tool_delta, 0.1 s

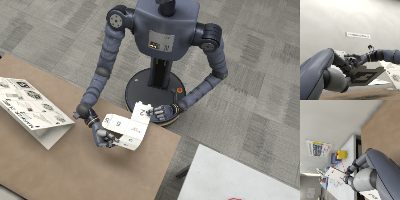R -112 983 225, 94 -18 -28, -19 41 -89, 0, tips 17 41 124, 19 52 125, 6 45 63, -10 42 56, -22 42 51. L 37 1129 419, -96 14 -24, 4 93 37, 0, tips 15 -40 124, 23 -50 125, 7 -51 125, -10 -43 55, -22 -42 50. Base. Camera 1196, 3 91 40, 100 -4 0

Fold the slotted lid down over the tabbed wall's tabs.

R495488500505496484500t502515494i500485493m500500500r499501499l500500500 L497495502489499486500t507462478i494520489m497520487r500500500l501500500 B500500500
